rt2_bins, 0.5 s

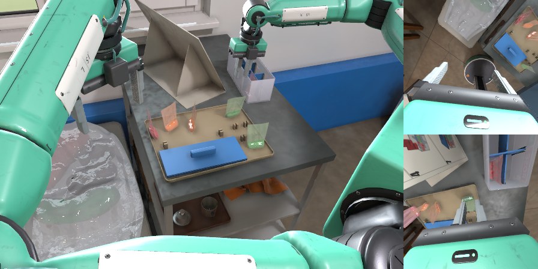R 628 -296 949, 4 7 -100, -52 -85 -8, 22. L 539 267 1159, 0 0 -100, 0 -100 0, 110. Base. Camera 128 510 1530, 46 -57 -68, -75 -66 5

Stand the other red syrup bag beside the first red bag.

0 138 220 123 122 131 137 204 128 128 128 128 128 128 0 128 128 128
